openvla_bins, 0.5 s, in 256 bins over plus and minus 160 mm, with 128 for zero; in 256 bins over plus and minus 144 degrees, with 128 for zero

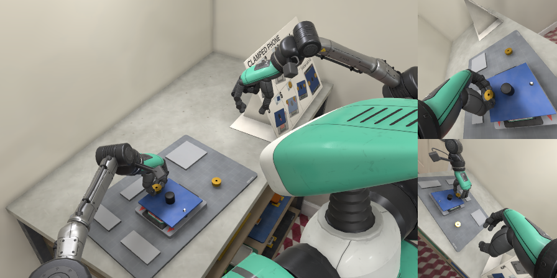R 112 -80 946, 0 77 64, -96 -19 23, 34, tips 15 22 124, 24 71 125, 6 72 125, -10 41 66, -21 39 60. L -143 132 996, 1 77 63, -45 57 -69, 19, tips 18 -31 123, 23 -66 125, 6 -64 125, -10 -43 56, -22 -42 51. Base. Camera 795, -1 -77 -64

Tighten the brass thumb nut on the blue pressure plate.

128 128 128 128 128 128 90 128 128 128 128 128 128 128 128 128 128 128 128 128 128 128 128 128 128 129 146 142 11 127 128 128 128 128 128 128 128 128 128 128 128 128 128 128 128 128 128
